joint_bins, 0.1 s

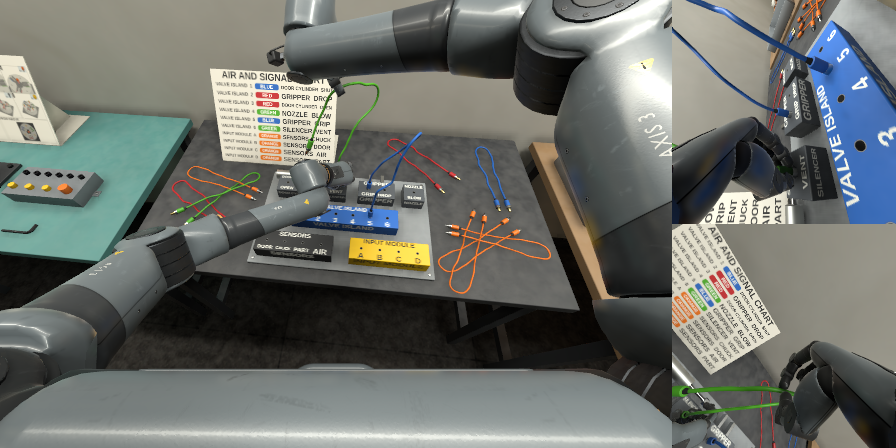R joints 104 26 -102 71 71 -71 67, 718 -13 364, 1 -35 -94, 100 -1 1, 0, tips 16 36 107, 24 53 108, 6 45 64, -14 43 56. L joints 45 23 -67 68 21 -26 -1, 683 -5 77, 51 15 -85, -39 92 -7, 6, tips 14 -35 124, 24 -56 123, 6 -58 124, -16 -81 121. Torso joints 774. Base. Head 0 57. Camera 117 0 715, 54 0 -84, 0 -100 0

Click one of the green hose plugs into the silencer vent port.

128 128 128 128 128 128 128 0 128 128 128 128 128 128 128 128 128 128 128 128 125 130 130 129 127 136 128 0 128 128 128 128 128 128 128 128 128 128 128 128 128 128 128 128 128 128
